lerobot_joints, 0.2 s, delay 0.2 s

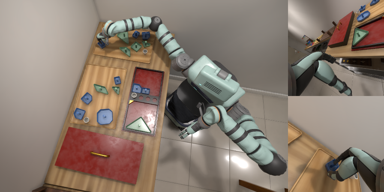R joints 112 123 -89 80 102 -85 76, 447 -718 77, 0 1 -100, 41 -91 -1, 14, tips 13 21 104, 13 58 105, 5 36 62. L joints 152 72 -84 132 130 -104 125, 440 96 151, 0 0 -100, -100 0 0, 81, tips 13 10 103, 18 -89 104, 3 -90 105. Torso joints 73. Base. Camera 692 -16 978, -22 -22 -95, -76 65 3
{"right_j1.pos": 112.1, "right_j2.pos": 122.7, "right_j3.pos": -88.9, "right_j4.pos": 80.2, "right_j5.pos": 102.3, "right_j6.pos": -85.4, "right_j7.pos": 75.6, "right_grip.pos": 17, "right_thumb_x.pos": 12.6, "right_thumb_y.pos": 20.7, "right_thumb_z.pos": 104.1, "right_index_x.pos": 12.6, "right_index_y.pos": 57.6, "right_index_z.pos": 105.1, "right_middle_x.pos": 5.5, "right_middle_y.pos": 36.2, "right_middle_z.pos": 62.4, "left_j1.pos": 152.2, "left_j2.pos": 72.1, "left_j3.pos": -83.9, "left_j4.pos": 132.0, "left_j5.pos": 130.1, "left_j6.pos": -104.4, "left_j7.pos": 124.9, "left_grip.pos": 100, "left_thumb_x.pos": 12.7, "left_thumb_y.pos": 10.3, "left_thumb_z.pos": 103.3, "left_index_x.pos": 17.8, "left_index_y.pos": -89.0, "left_index_z.pos": 104.3, "left_middle_x.pos": 3.5, "left_middle_y.pos": -89.5, "left_middle_z.pos": 105.2, "t1.pos": 73.1, "forward.pos": 0.0, "left.pos": 0.0, "turn_left.pos": 0.0}

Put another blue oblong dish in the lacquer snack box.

{"right_j1.pos": 109.2, "right_j2.pos": 117.3, "right_j3.pos": -90.3, "right_j4.pos": 67.4, "right_j5.pos": 101.3, "right_j6.pos": -83.4, "right_j7.pos": 75.9, "right_grip.pos": 17, "right_thumb_x.pos": 12.7, "right_thumb_y.pos": 20.5, "right_thumb_z.pos": 104.1, "right_index_x.pos": 12.5, "right_index_y.pos": 57.3, "right_index_z.pos": 105.0, "right_middle_x.pos": 5.4, "right_middle_y.pos": 36.3, "right_middle_z.pos": 62.6, "left_j1.pos": 152.4, "left_j2.pos": 72.2, "left_j3.pos": -83.8, "left_j4.pos": 132.0, "left_j5.pos": 130.4, "left_j6.pos": -104.6, "left_j7.pos": 124.9, "left_grip.pos": 100, "left_thumb_x.pos": 12.7, "left_thumb_y.pos": 10.3, "left_thumb_z.pos": 103.3, "left_index_x.pos": 17.8, "left_index_y.pos": -89.0, "left_index_z.pos": 104.3, "left_middle_x.pos": 3.5, "left_middle_y.pos": -89.5, "left_middle_z.pos": 105.3, "t1.pos": 72.7, "forward.pos": 0.0, "left.pos": 0.0, "turn_left.pos": 0.0}
